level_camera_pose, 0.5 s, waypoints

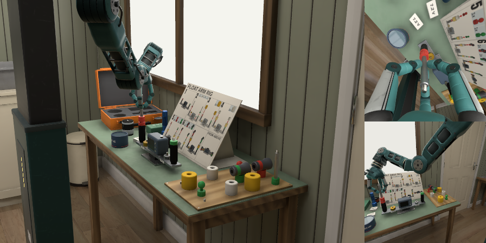R -174 444 1852, 2 100 0, 83 -1 -55, 13, tips 0 -17 151, 12 7 151, -12 7 151. Base. Camera 635, 0 27 96, 100 0 0
R457611713502600500583499445013t500500500i500500500m500500500 B500500500

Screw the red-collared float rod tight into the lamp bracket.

R456611713500600500600500505000t500512494i482490489m517491489
